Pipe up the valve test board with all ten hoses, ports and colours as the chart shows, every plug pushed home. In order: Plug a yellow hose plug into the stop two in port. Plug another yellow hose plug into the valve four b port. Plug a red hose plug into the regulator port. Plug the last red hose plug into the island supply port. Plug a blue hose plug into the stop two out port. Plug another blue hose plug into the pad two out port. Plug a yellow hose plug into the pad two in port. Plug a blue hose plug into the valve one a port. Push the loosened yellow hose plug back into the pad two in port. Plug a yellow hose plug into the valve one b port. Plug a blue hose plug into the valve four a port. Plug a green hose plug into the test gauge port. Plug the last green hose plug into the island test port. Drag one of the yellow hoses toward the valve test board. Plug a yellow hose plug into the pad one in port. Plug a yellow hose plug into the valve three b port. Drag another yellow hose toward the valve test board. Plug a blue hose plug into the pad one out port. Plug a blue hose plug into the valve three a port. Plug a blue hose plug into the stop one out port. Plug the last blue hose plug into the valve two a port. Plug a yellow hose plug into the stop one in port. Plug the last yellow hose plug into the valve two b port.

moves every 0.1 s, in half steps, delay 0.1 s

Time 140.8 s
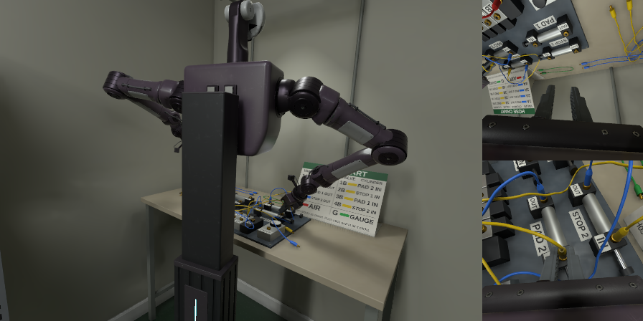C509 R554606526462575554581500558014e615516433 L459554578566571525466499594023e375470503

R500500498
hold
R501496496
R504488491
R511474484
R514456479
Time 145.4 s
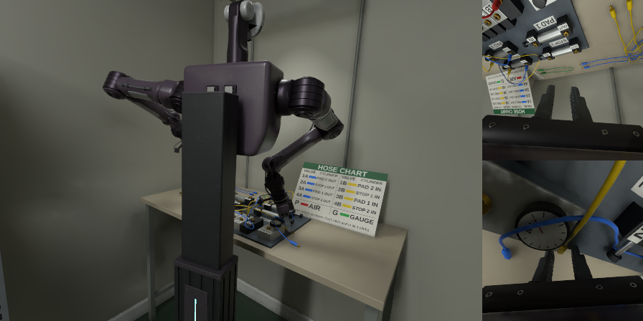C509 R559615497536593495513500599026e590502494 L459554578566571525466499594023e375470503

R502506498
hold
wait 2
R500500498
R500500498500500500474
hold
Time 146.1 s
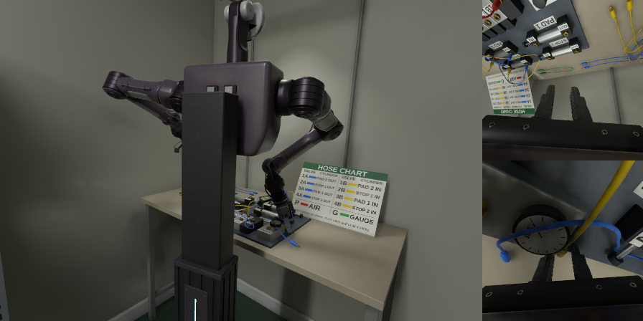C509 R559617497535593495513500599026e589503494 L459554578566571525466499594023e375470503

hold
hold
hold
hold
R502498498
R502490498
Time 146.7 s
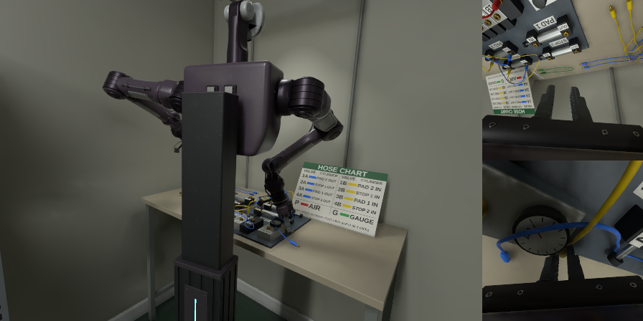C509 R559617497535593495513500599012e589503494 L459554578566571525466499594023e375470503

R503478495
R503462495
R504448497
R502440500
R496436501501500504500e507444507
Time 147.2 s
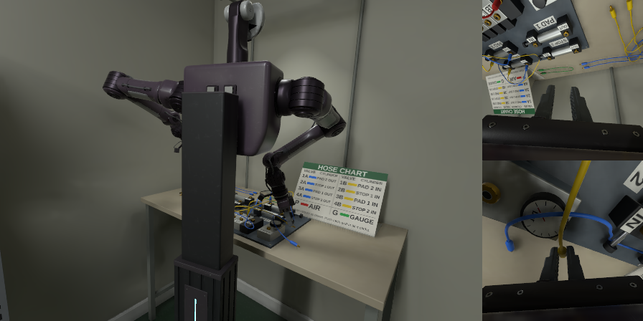C509 R559609497535593496513500599012e592498494 L459554578566571525466499594023e375470503

R481428510502502512500e513428504
R465420519504502522500e530428486
R448412526504500534500e547436467
R435410532505500540500
R426418540508500541500
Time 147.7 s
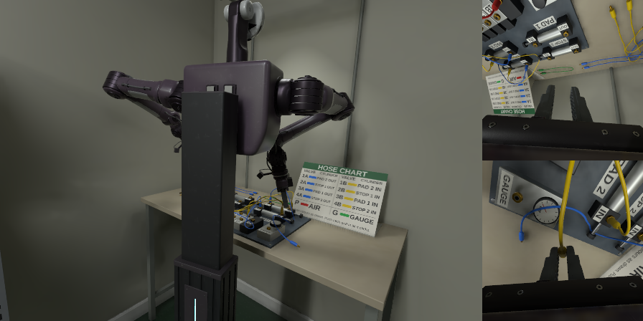C509 R552588501520598498514499599012e599481491 L459554578566571525466499594023e375470503

R417434546508502543500
R404460552506502544500
R393482560506500542500
R388494565508500541500
R395496560508502541500
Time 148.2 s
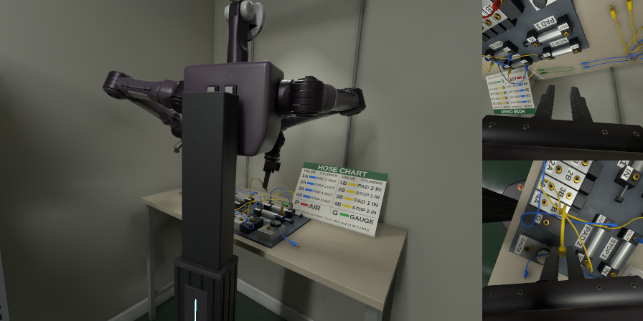C509 R527573515481598504515499599012e604479486 L459554578566571525466499594023e375470503

R437498536505502528500
R481498510
R499500496
hold
hold
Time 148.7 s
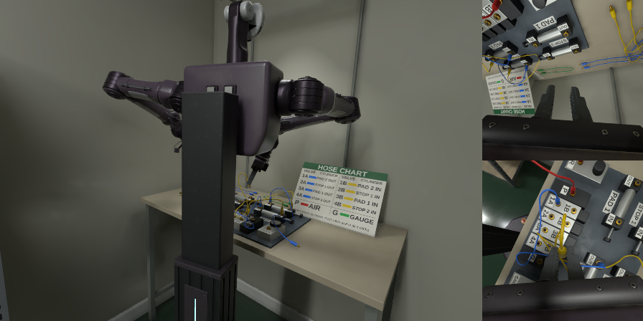C509 R513573524462592507516499599012e603486487 L459554578566571525466499594023e375470503

hold
R489500504501500504500
R476502513501500508500
R458504524503500516500
R443506533504500522500
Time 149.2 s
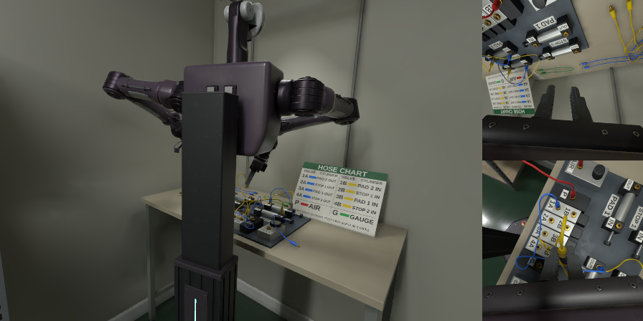C509 R510573525459591507516499599012e602488488 L459554578566571525466499594023e375470503

R437514534504500524500e476536515
R439522534505502526500e477542510
R448536528505502526500e480550504
R457550522505500526500
R470556516504500522500
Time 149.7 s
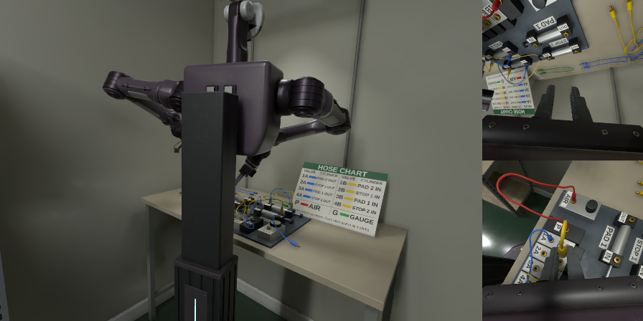C509 R494579535441580510516500599012e596498491 L459554578566571525466499594023e375470503

R481558510503500516500
R491556504
R496552499
R499542496502502502500
R501534496
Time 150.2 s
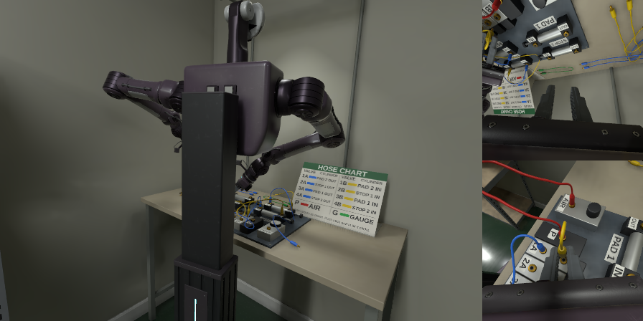C509 R488594538431572511516500599012e591511490 L459554578566571525466499594023e375470503

R504522497500500500500
R502510498
R502504498
hold
hold
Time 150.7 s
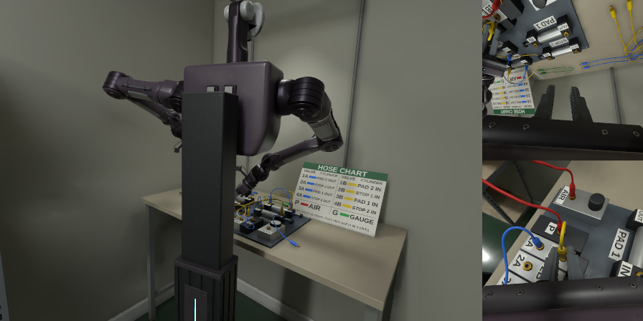C509 R488600538431572512516500599012e589514489 L459554578566571525466499594023e375470503

hold
hold
hold
R504496497
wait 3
R499502496
R499506496
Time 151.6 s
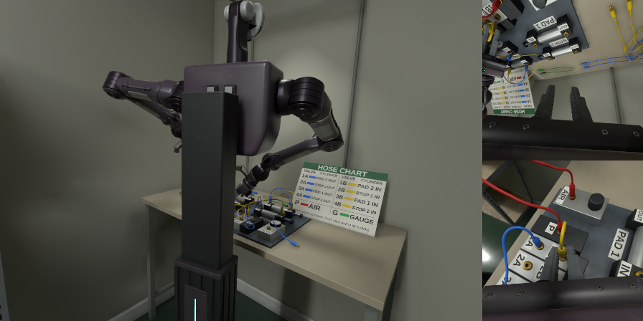C509 R489600538431572512516500599012e590514489 L459554578566571525466499594023e375470503

R499508496
R501508496
R501508496e493498505
R502510498
R502510498
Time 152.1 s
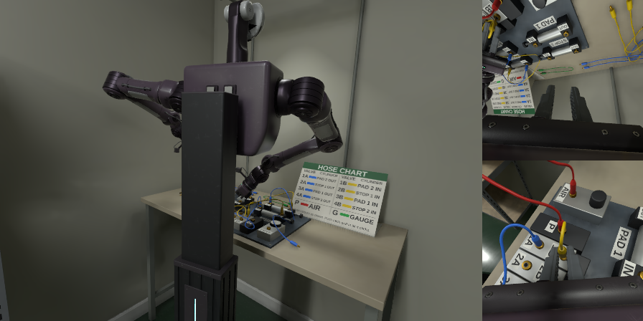C509 R488602537431572511516500599012e589515489 L459554578566571525466499594023e375470503

R502510498
R503512495
R503514495
R503516495
R503518495
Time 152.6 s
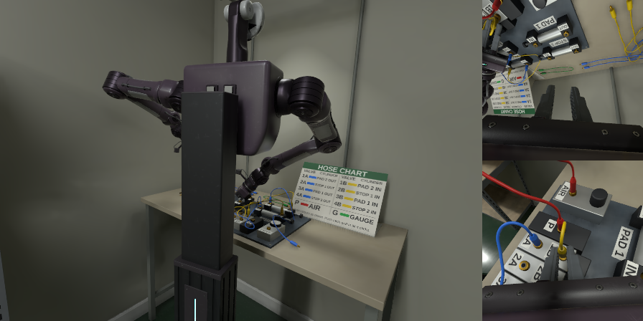C509 R488604537430571512516500599012e588516489 L459554578566571525466499594023e375469503

R503520495
R503524495
R503526495
R503526495
R502500498500500498500
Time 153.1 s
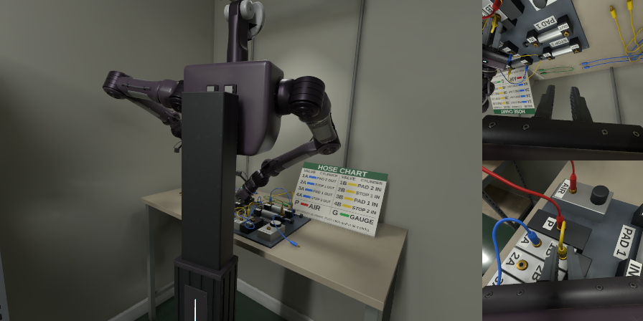C509 R488606537430570512516500599012e587517489 L459554578566571525466499594023e375470503

R504500497
hold
hold
hold
hold
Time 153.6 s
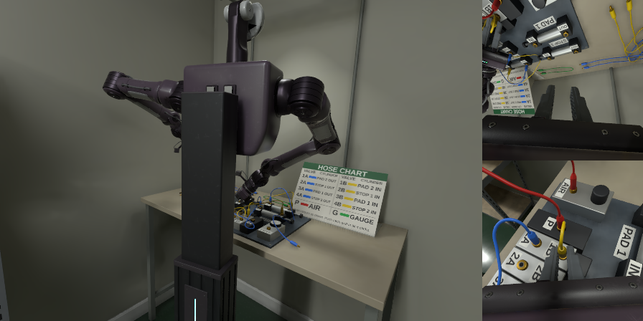C509 R488606537430571511516500599012e587517489 L459554578566571525466499594023e375470503

R503500495499502496512
R505500495
hold
hold
hold
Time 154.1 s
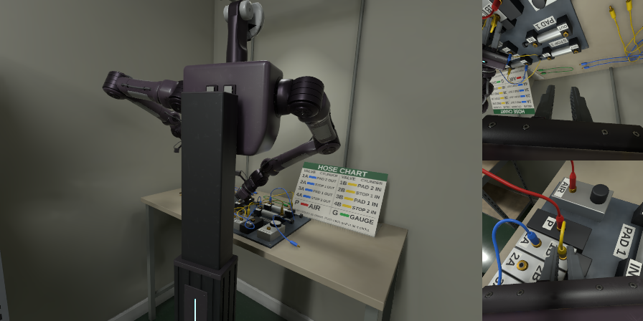C509 R488606537431572512517500599012e587517489 L459554578566571525466499594023e375470503

hold
R502496498
R508488497
R515476495
R523456494
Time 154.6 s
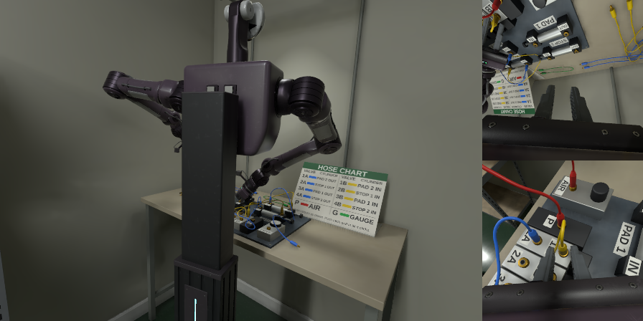C509 R489605537432572512517500599024e588516488 L459554578566571525466499594023e375469503

R527438493500498500500
R525424493499498494500e531450502
R519422492499498486500e517440515
R517434493499496470500
R519450490498492456500
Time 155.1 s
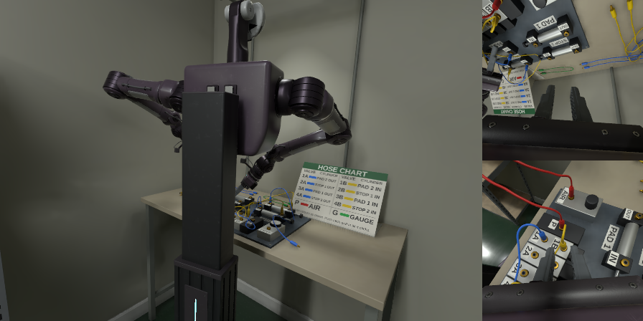C509 R496589536435575511516499599024e596505488 L459554578566571525466499594023e375469503

R520458488497490448500
R524462489496490444500
R526462489495490442500
R526460487493490442500e398426553
R524460487492490447500e390424543
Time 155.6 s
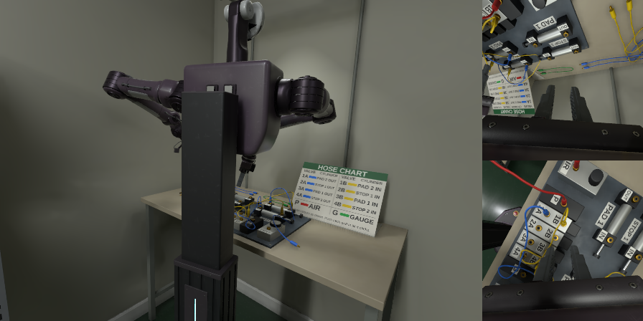C509 R501578534471596506508496600024e582485502 L459554578566571525466499594023e375469503

R521466490492492457500e395426527
R513478492495496472500e427448513
R509490494497498486500e458474506
R506496497499500494500
hold
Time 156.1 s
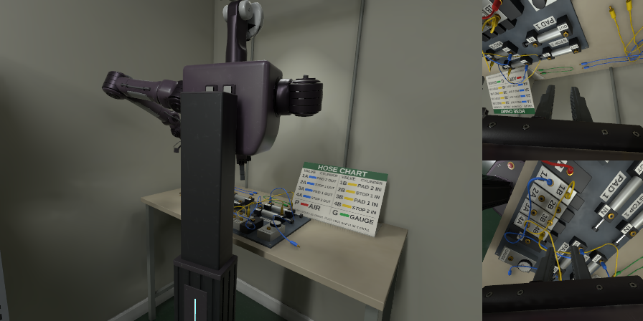C509 R506570532509600500500500600024e562469508 L458554578566571525466499594023e375469503

hold
hold
hold
hold
R501500496
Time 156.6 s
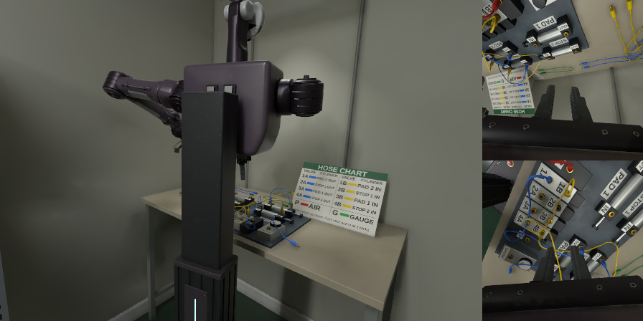C509 R506570532510599499500501600024e561469508 L459554578566571525466499594023e375469503

R501502496
hold
hold
hold
B500501499
B500505493
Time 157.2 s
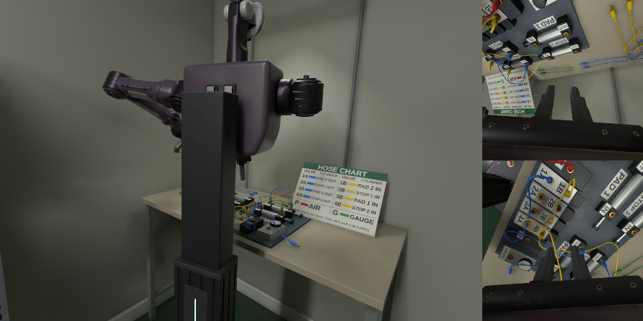C509 R506570532510599499500501600024e561469508 L459554578566571525466499594023e375469503

B500511485
B500517475
B500523467
B500529459
B500534452
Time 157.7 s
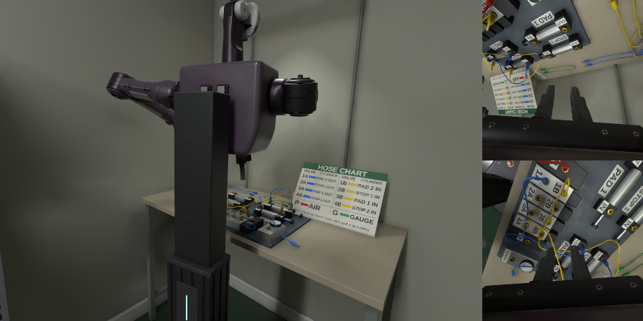C509 R506570533510599499506500600024e559470506 L462554582567571521471499596023e373469514

B500539444
B501543438
R502498498 B502546434
B502549430
B502551426
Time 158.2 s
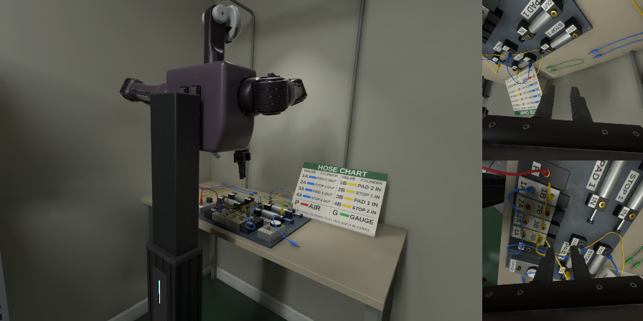C509 R506570539510599497529501596024e552470501 L474554596571571505494499600023e373470549

B502553424
B502554424
B502554424
B502552424
B502550427
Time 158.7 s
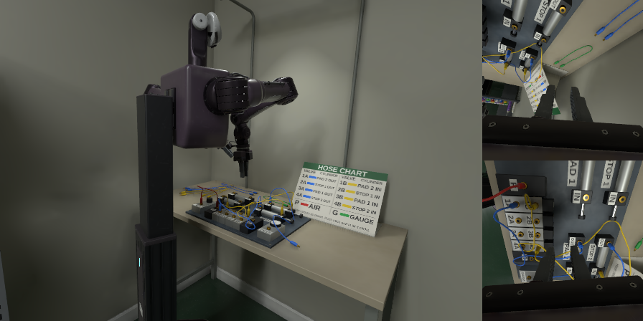C509 R508570545509599494553501585024e541469496 L492554609569571486520499598023e383470593

B502548431
B501546435
B501542440
B501537446
B500533453
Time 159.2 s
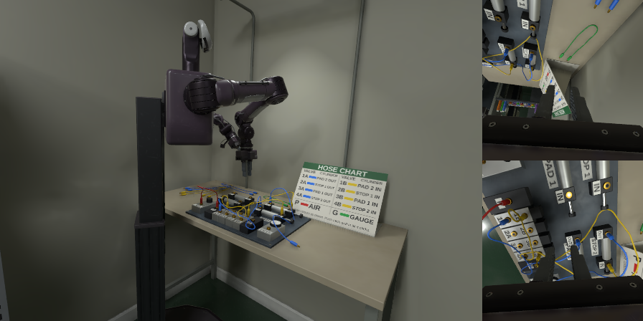C509 R512570551507599492574501568024e531469494 L513554616563571468546499589023e403470629

B500527461
B500522469
B500516477
B500509486
hold
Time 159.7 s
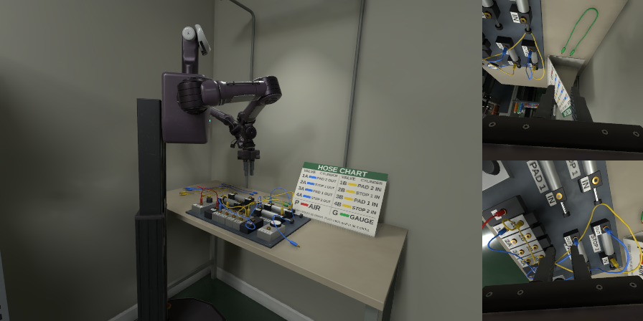C509 R514570553505599491584501555024e525469494 L526554618557571459559499580023e418469646

hold
hold
hold
hold
hold
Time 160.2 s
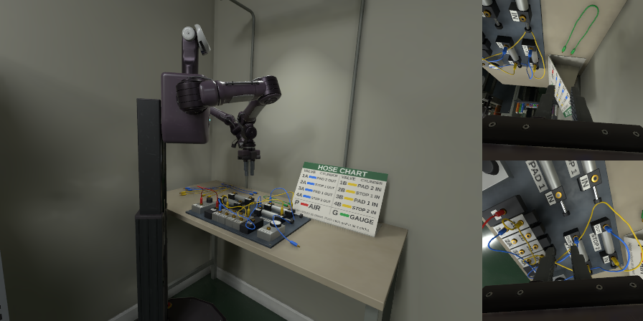C509 R514570553505599491584500554024e525469494 L527554617557571458560499580023e419469647

hold
hold
hold
R504500479500496498506e498484498
R515502459497492496500e501468484
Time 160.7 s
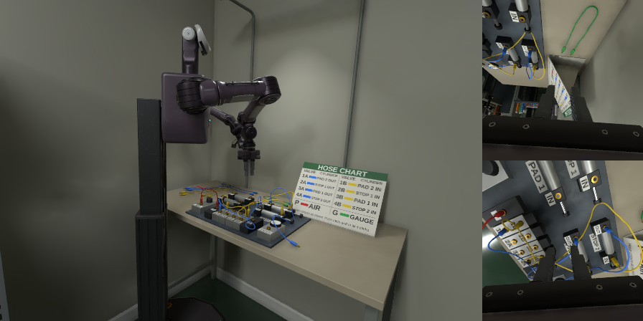C509 R514570553505599491584501554024e525469494 L527554618557571458560499580023e419469647

R528504430497488492500e508470464 L498498498
R537506404496484489500
R543506389494480489500
R544506384492480489500
R546506386492480487500
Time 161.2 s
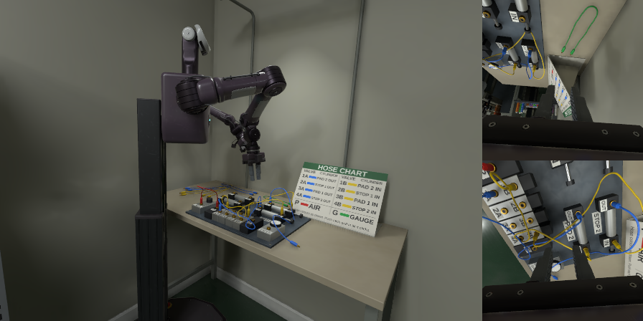C509 R523571533514598488576497565030e527462481 L527554618557571458560499580023e419469647

R547506388492478487500
R545506388490480488500
R544508386490480488500e498500421
R543518392490480488500e499520415
R539534399488480490500e500552409
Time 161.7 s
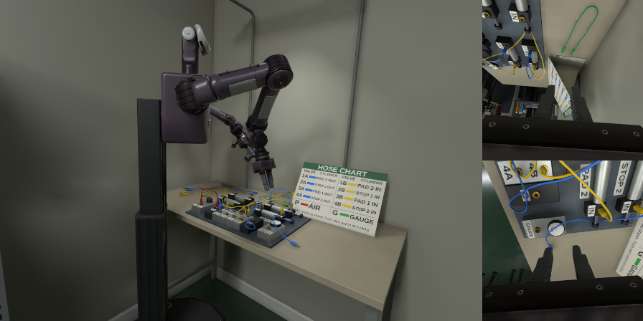C509 R536574502528595484561495579030e528458459 L527554618557571458560499580023e419469647

R535556412488480490500e498586411
R531574423488482488500e492600422
R523574439490484490500e487590437
R516560456492488491500e482570457
R508532476495494495500e489540476
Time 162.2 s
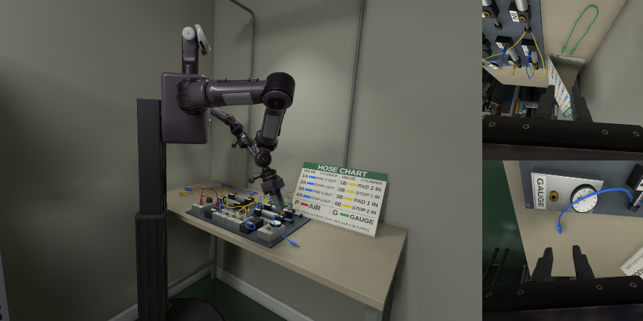C509 R546589480540590481546499589030e526479436 L527554618557571458560499580023e418470647

hold
R498500500
hold
hold
hold
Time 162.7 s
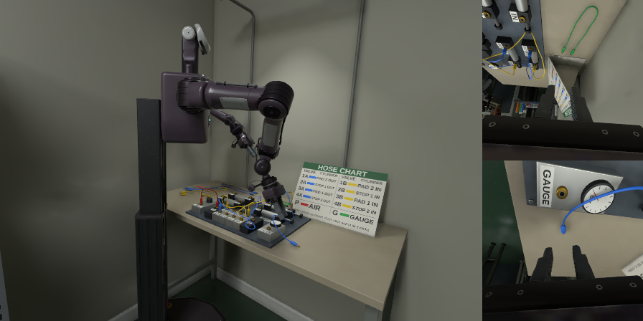C509 R547594477542588479543500590030e525484433 L527554618557571458560499580023e419469647

hold
R500498498
hold
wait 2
R509514494502502502500e493516493
R522532488503504504500e489532482
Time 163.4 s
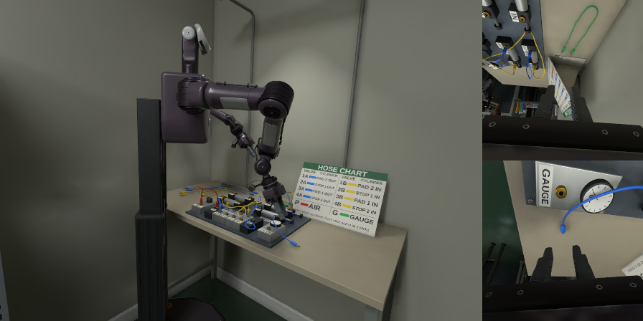C509 R548594477542588480544500590030e525484433 L527554618557571458560499580023e419469647

R535556479506506509500e484542481
R546572475506506511500e485548486
R541574478506506509500
R526566485505504507500
R511552494
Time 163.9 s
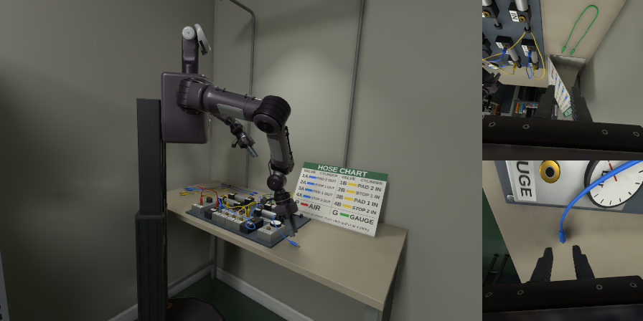C509 R558611472533592481549500587030e522495430 L527554617557571458560499580023e419469647

R502540498
R498526498
R498516498
R498508498
R498506498
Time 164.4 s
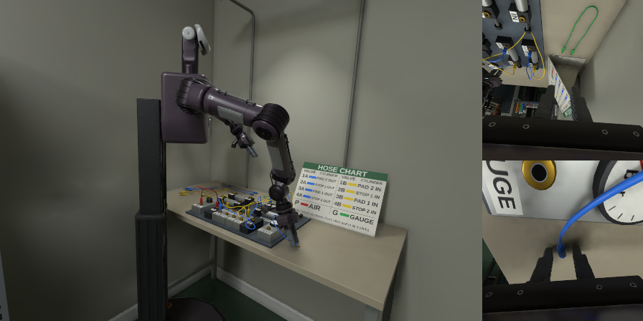C509 R559620472533593482549500587030e522500433 L527554618557571458560499580023e419469647

hold
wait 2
R498498498500500500470
hold
R500498498
hold
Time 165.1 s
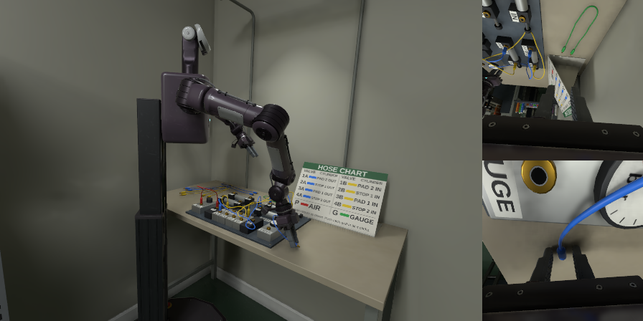C509 R559620472533593482549500587026e522501433 L527554618557571458560499580023e419469647

hold
hold
R502498498
R509494496
R528494495500498500500
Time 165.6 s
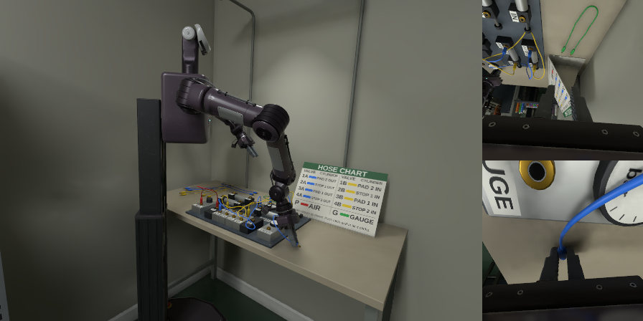C509 R559620472532593482549500587012e522501433 L527554618557571458560499580023e419469647

R547496491500496500500
R561496491500494500500
R565496490500494500500e513494524
R565498490502494498500
R565498490502494498500
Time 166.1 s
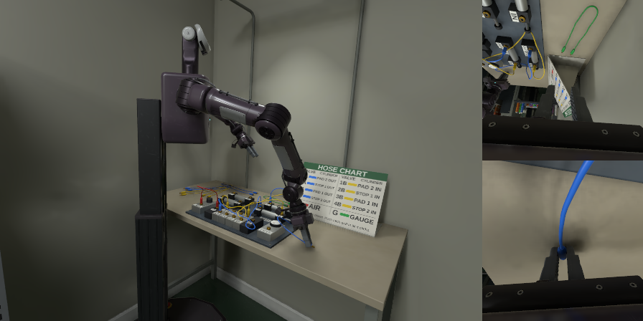C509 R575619470533593483545500589012e524500437 L527554618557571458560499580023e419469647

R563498490500494500500
R563498490500494500500
R563498490500494500500
R565498490500494498500
R565498490500494498500e500528543
